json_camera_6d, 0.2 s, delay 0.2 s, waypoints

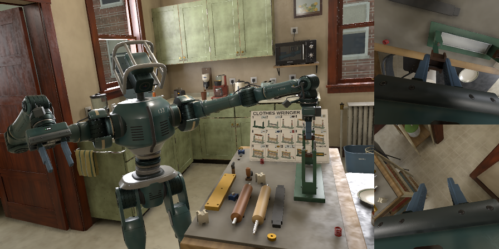R -355 112 839, 48 82 -32, -77 22 -60, 45. L 487 41 1202, 10 97 23, 36 -25 90, 29. Base. Camera 655, -10 -97 -23
{"right": {"position": [-0.355, 0.112, 0.839], "rotation": [0.417, -0.534, -0.736, -0.771, 0.221, -0.597], "gripper": 0.045}, "left": {"position": [0.487, 0.041, 1.202], "rotation": [-0.929, 0.002, 0.370, 0.357, -0.253, 0.899], "gripper": 0.029}, "base": [0.000, 0.000, 0.000]}

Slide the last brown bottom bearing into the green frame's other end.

{"right": {"position": [-0.356, 0.112, 0.838], "rotation": [0.421, -0.535, -0.733, -0.770, 0.217, -0.600], "gripper": 0.045}, "left": {"position": [0.493, 0.090, 1.215], "rotation": [-0.931, 0.012, 0.366, 0.352, -0.247, 0.903], "gripper": 0.026}, "base": [0.000, 0.000, 0.000]}
